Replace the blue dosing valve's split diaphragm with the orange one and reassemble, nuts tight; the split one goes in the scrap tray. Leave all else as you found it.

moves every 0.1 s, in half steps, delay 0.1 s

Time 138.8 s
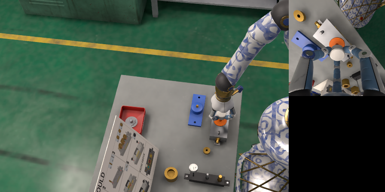C559 R547867444500600500508500400031t500476646i523513646m483510646e591737460

hold
R500500500
hold
hold
R500508500
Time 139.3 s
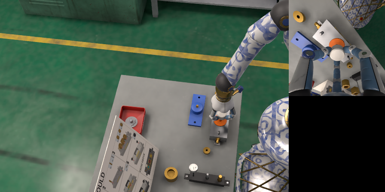C559 R547867444500600500508500400031t500476646i523513646m483510646e590737460

R500516500
R499518502
R502516501
R502518501
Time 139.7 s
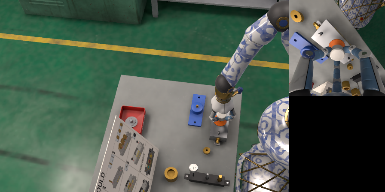C559 R547870445500600500508500400031t500476646i523513646m483510646e588739460

R500518500
R498516499
R501516498
R500516500i488494495m509496496
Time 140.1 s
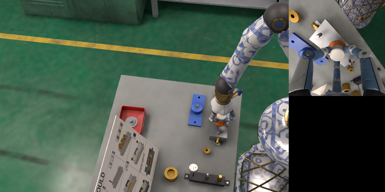C559 R547873445500600500508500400031t500477646i523513646m483509646e585740460

R500514500
R500512500m509499497
R500512500
hold
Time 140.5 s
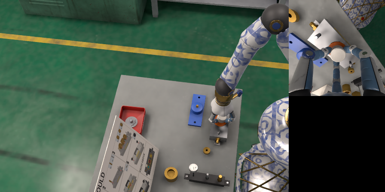C559 R547875445500600500508500400030t500477646i523514646m483508645e584741460

hold
hold
Rt500503499i494497498m504500499
Rt500499500i499500500m500499500
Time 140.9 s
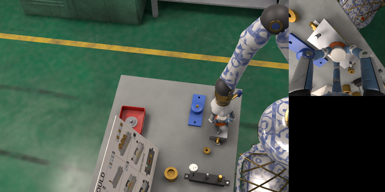C559 R547875445500600500508500400031t500477646i524514646m483509645e584741460

Ri501500500m499500500
R501502498500502500500t500498500i501500500m499501500
R501494498500500500500t500498500i502501500m498502500
R500490500t500497500i503501500m497502500
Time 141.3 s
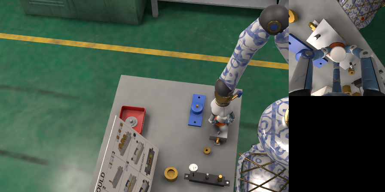C559 R547876444500600500507500400033t500476646i525514646m482509645e583742460

R496476505502500507500t500491500i507504500m490506501
R491464508502500513500t500487500i511506500m486509501
R472462523502500510500t500489501
R449470541
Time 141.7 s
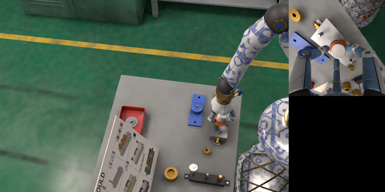C559 R546872445495600501508502400051t500467646i531518646m473515646e587738458

R435484552m497502500
R430496554502500501500t500499500m498501500
R429514555i494496501
R435524552502500501500i495497500
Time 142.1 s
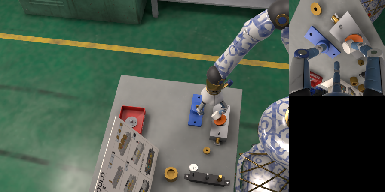C559 R535867455494600502508502400068t500461647i541523646m466519646e588741465

R453532539500500494500i496498500e466554540
R473538522496500489500
R487534510497500492500
R496524502500500497500
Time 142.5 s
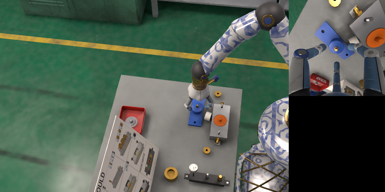C559 R524873463499600500508500400064t500460647i535520647m466520646e581752473

R501512498
hold
hold
hold
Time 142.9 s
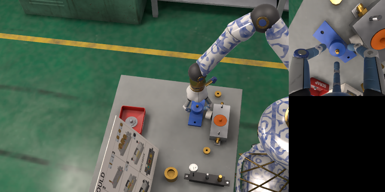C559 R524877463500600500508500400064t500460647i535520647m466520646e579755474

hold
R500510500
R502520501
R502524501500502500500
R500522500
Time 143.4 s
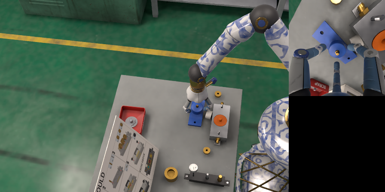C559 R524879463500600500508500400064t500460647i535520647m466520646e578756474

R500518500
R500516500
R500510500i502501500
R501508498i503502501
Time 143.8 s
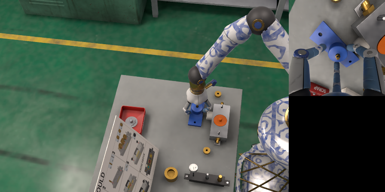C559 R524882464500600500507500400062t500460647i532518646m466520646e576758474

Ri504503501
Ri504504501
hold
hold
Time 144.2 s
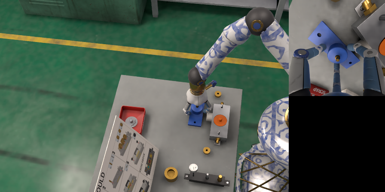C559 R524884463500600500507500400064t500460647i534519647m466520646e576759474

hold
hold
hold
Rt500505500i496497500m504498500
hold
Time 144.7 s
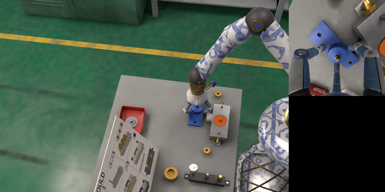C559 R524884463500600500507500400064t500460647i535521647m466520646e576759474

Rt500505500i496497500m504498500
Rt500505500i495497500m504498500
Rt500505500i495497500m504498500
Rt500505500i495497500m504498500
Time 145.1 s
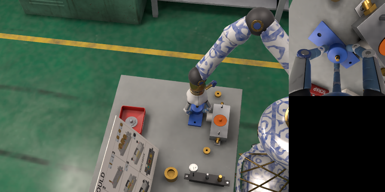C559 R524884463500600500507500400052t500467647i530517647m470517646e576759474

Rt500501500i499500500m504498501
Ri500500499m504498500
Rm501499500
Rt500507498i492495498m505497498
Rt500512496i485491495m511493495
Rt500515495i481489493m516491493
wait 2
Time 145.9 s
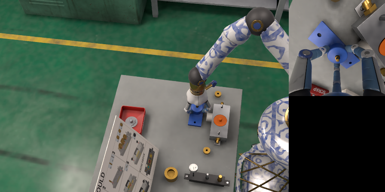C559 R524884463500600500507500400045t500470646i528516646m475515646e576759474

R500494500
R500488500
R500478500
R500468500
R500454500500500503500
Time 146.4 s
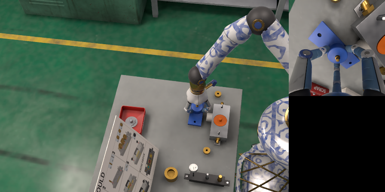C559 R524881463500600500507500400045t500471646i528517646m475515646e577758474

R501442498502500504500
R505430497502500504500
R511426493
R527438481
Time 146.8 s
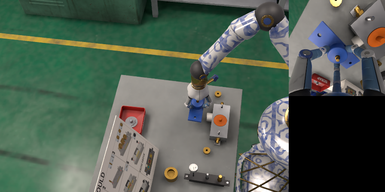C559 R524870463497600501507501400045t500471646i528517646m475515646e583750471

R543456465
R555476455
R560490451
R563498451
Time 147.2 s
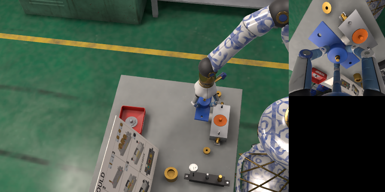C559 R532860457497600501507501400045t500471646i528517646m475515646e591740466

R562502453
R551510459498498496500i483488493m516491493
R536516470498498493500
R520518483
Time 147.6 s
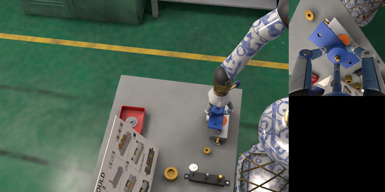C559 R545861447498600501507501400045t500471646i528517646m475515646e595735459

R509516492
R501508498498500499500
R500502500
hold
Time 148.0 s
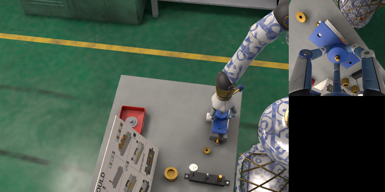C559 R547865444500600500508500400045t500470646i528516646m475515646e592736459

hold
hold
R500504503
R500512503
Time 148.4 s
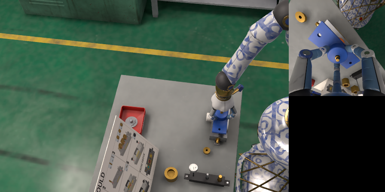C559 R547865444500600500508500400045t500470646i528516646m475515646e592736459

R500514500
R500512500
R501512498
R500514500
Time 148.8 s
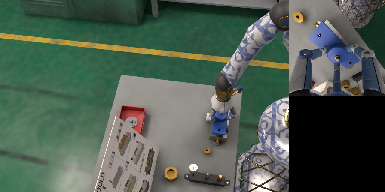C559 R547868445500600500508500400045t500470646i528516646m475515646e590737460

R500514500
R500512500
R501512498
R500512500
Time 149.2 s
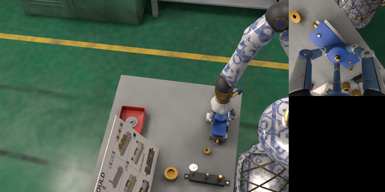C559 R547872445500600500508500400045t500470646i528516646m475515646e587739460

R500510500
R500506500e496508507
R501504498e498506506
R500504500
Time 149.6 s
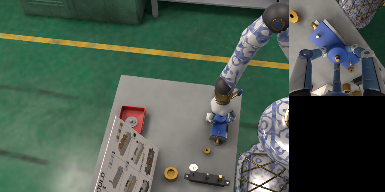C559 R547874445500600500508500400045t500470646i528516646m475515646e585741461

hold
hold
R502498501
R500492500
R500482500
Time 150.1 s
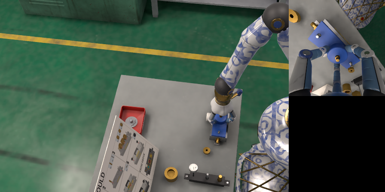C559 R547874445500600500508500400045t500470646i528516646m475515646e585741461

R500470500500500503500
R497456503502500513500
R489448509506500521500
R465452525506500518500
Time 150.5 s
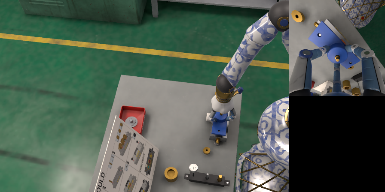C559 R547868445497600501507501400045t500471646i529516646m475515646e591737459

R444464541
R428480554500500503500
R426492555502500501500
R426498555
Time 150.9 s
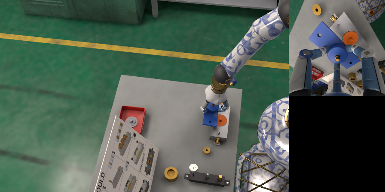C559 R536860453489599503507504400045t500471646i529516646m475515646e595735460

R426498555
R425500557503500503500
R424502556
R430518551
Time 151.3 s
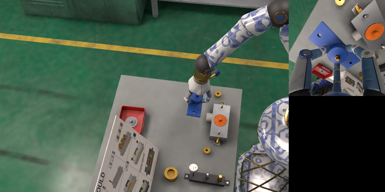C559 R521860465489599504507505400045t500471646i529516646m475515646e588744468

R440538543
R463560528
R482572511
R496568502500500500500e470542511
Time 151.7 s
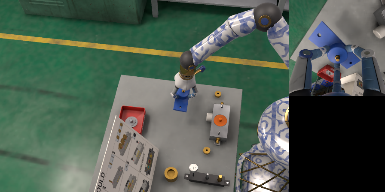C559 R508868474489599504507505400045t500471646i529516646m475515646e580755474

R500554500500500494500e476542513
R500540500496500486500e476546513
R498526499493500481500
R498516499493500486500i482490494m515490494
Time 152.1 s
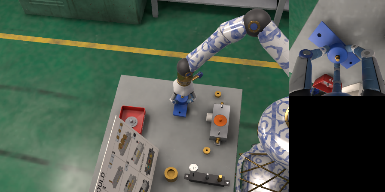C559 R508881474494600503507503400045t500471646i529516646m475515646e574765477

R500510500
R500504500
R501502498
hold
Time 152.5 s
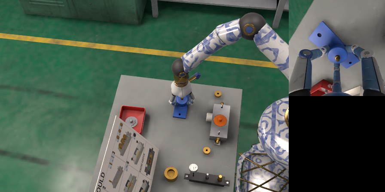C559 R508883474500600500508500400045t500471646i528517647m475515646e571770478

hold
R500502500t500507498i491494497m508495497
Rt500499500i500499500m501500500
R500500500500498500500i501500500m499500500
Rt500499500i501501500m499501500
Rt500498500i501501500m498501500
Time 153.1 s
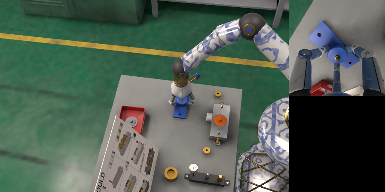C559 R508883474500600500508500400048t500469647i529517647m473515647e571770478

Rt500497500i502501500m498501500
R500496500t500493500i506503500m494504500
R502490501500502500500i504502500
R502476501
R501460498500498500500
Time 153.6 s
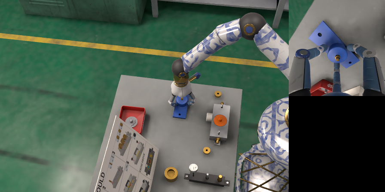C559 R508883474500600500508500400060t500462647i534520647m468518647e572769478

R503444497496486499500
R508440491491468498500
R523452480485450495500
R536468467481434492500
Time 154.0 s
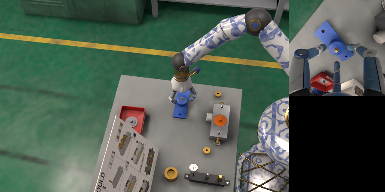C559 R509872473500600497519497402062t500461647i534520647m467519647e576764479

R542482460479428490500
R546492455481426489500
R549494452483428486500
R549496452484428481500e492522509
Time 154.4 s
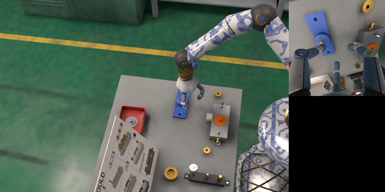C559 R518868465510599487563483424062t500461647i534520647m467519647e581764483

R549500452487428481500e483524501
R546508455490428481500e474524494
R536520465494442482500
R519530477496458486500
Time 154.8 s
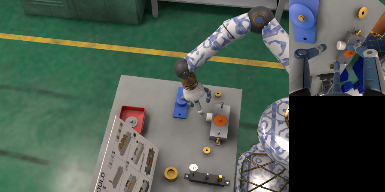C559 R529868455529595489589469468062t500461647i534520647m467519647e578768483

R508528488498478493500
R504520495
R500510500
R500504500500500500500
